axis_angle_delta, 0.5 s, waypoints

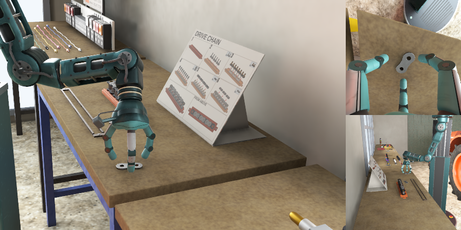R -15 -395 29, 1 1 -100, 98 19 1, 77, tips 0 -47 152, 40 23 153, -41 23 152. Base. Camera -1065 -529 551, 94 2 -35, 4 -100 4

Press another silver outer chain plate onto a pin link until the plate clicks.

position: 0.1 0.0 0.0; rotation: -0.69 0.69 0.23 0.3; gripper: 7.3; thumb: 0.0 0.6 0.2; index: -0.1 -0.1 0.0; middle: 0.0 0.0 0.0
base: 0.0 0.0 0.0
